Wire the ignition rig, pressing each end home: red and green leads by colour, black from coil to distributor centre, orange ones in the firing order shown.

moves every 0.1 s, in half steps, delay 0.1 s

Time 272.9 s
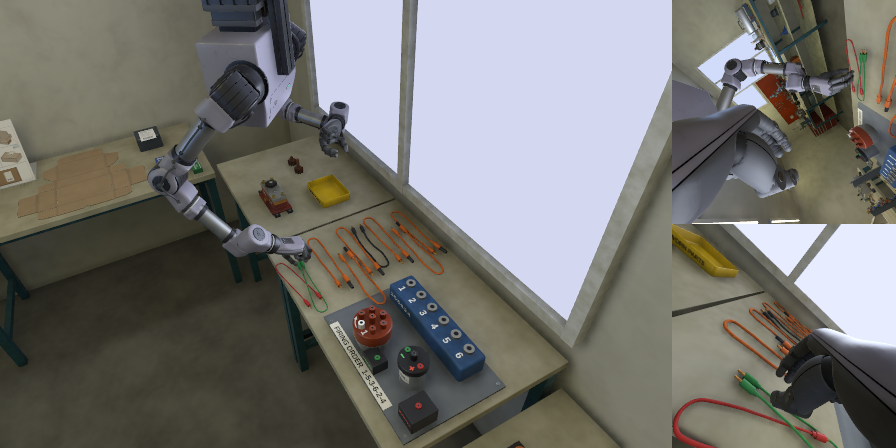C540 R456775535521598504587480545020t515530624i522564625m505564625r489540567l473538560e369681532 L495704594547510412588500548026t515473624i522433625m505432625r489460566l473462560e424689678

R513502500505500510500
R514504502505498512500
R517504502505498515500
R516502503506500518500
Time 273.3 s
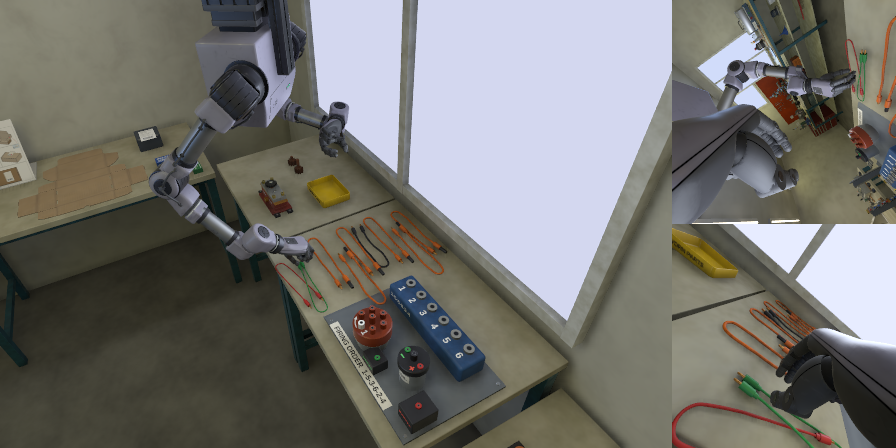C540 R457776536516599506588483545020t515530624i522564625m505564625r489540567l473538560e371683529 L495704594547510412588500548026t515473624i522433625m505432625r489460566l473462560e424689678

R514502502504502517500
R511502499503502515500
R506502500503500515500
R504500498501500514500
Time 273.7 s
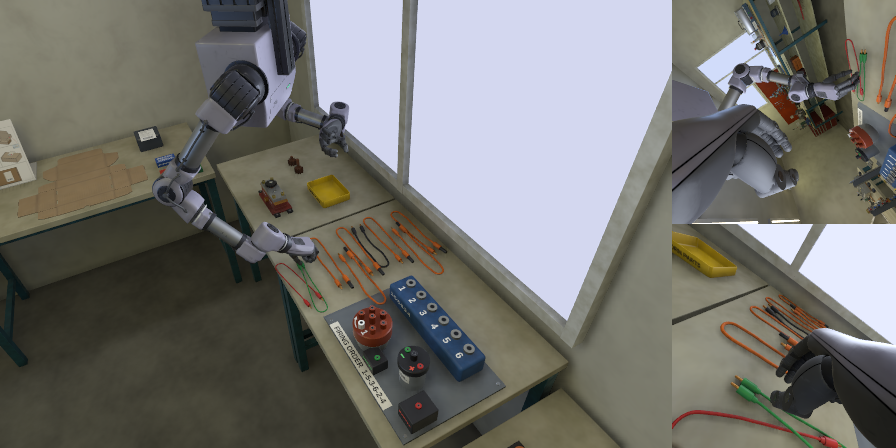C540 R460777536503600509589493545020t515530624i522564625m505564625r489540567l473538560e374685524 L495704594547510412588500548026t515473624i522433625m505432625r489460566l473462560e424689678

R503500500501502511500
R500500500501502508500
hold
hold
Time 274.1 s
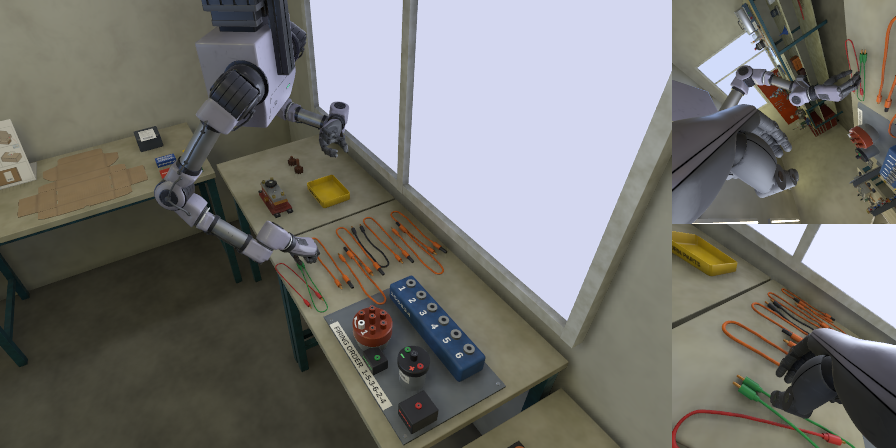C540 R461777536495599510590500544020t515530624i522564625m505564625r489540567l473538560e376687521 L495704594547510412588500548026t515473624i522433625m505432625r489460566l473462560e424689678

hold
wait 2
R497506516500502500500
R494510529497504500500
R493516539497506500500
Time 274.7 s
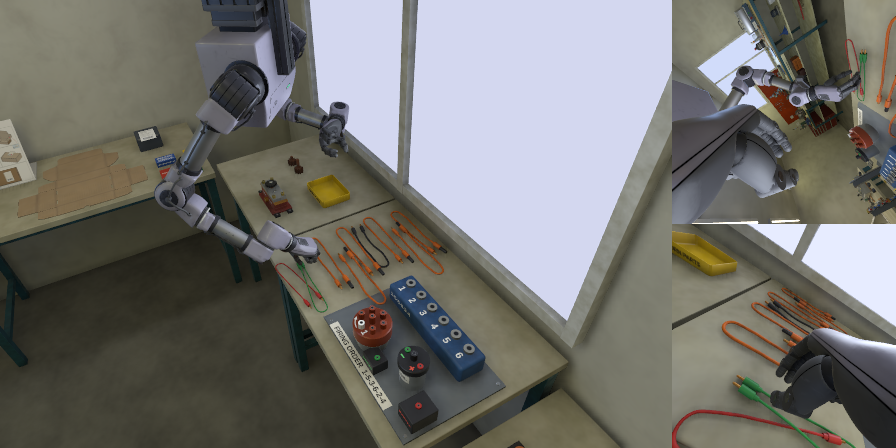C540 R461777536495599510590501543020t515530624i522564625m505564625r489540567l473538560e376687521 L495704594547510412588500548026t515473624i522433625m505432625r489460566l473462560e424689678

R495520533498506499500
R496526520498504499500
R498526509
R500522500
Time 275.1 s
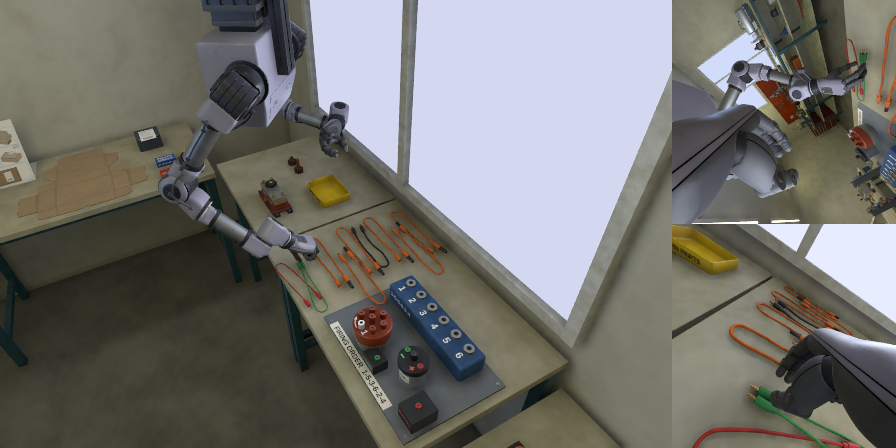C540 R459781543495600508592501540020t515530624i522564625m505564625r489540567l473538560e376687530 L495704594547510413588500548026t515473624i522433625m505432625r489460566l473462560e424689678

R500516500
R494514498
R490512497
R485514495
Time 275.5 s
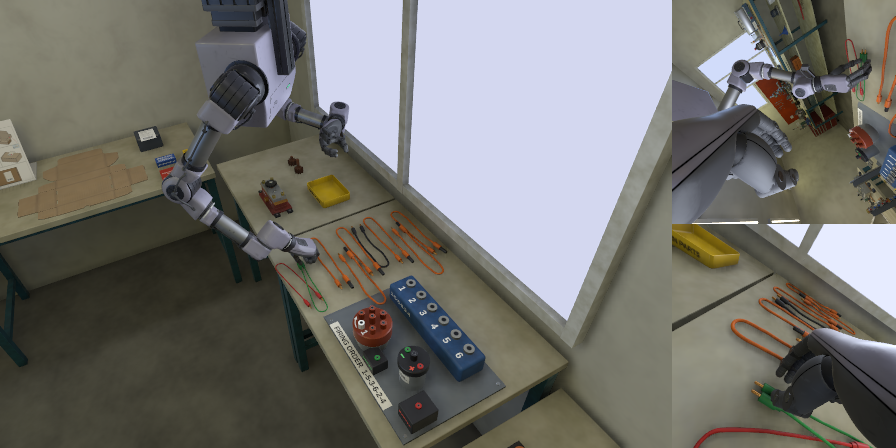C540 R459784543496600508592501540017t516532624i522564625m505564625r489540567l473538560e378688531 L496704594547510412588500548026t515473624i522433625m505432625r489460566l473462560e424689678

R484516494t499494502
R491516495
R497516497t500499500
R496514499
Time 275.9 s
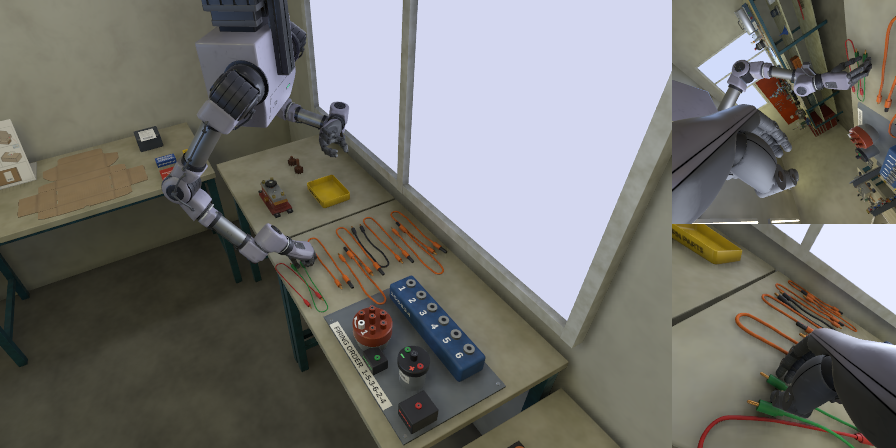C540 R457787542496600508592501540020t515529625i522564625m505563624r489540567l473538560e378689531 L495704594547510412588500548026t515473624i522433625m505432625r489460566l473462560e424689678

Rt500505500i500496500m500498501
Rt500505500i500495500m500497501
Ri499494500
Rt500506500i499494500m500497501
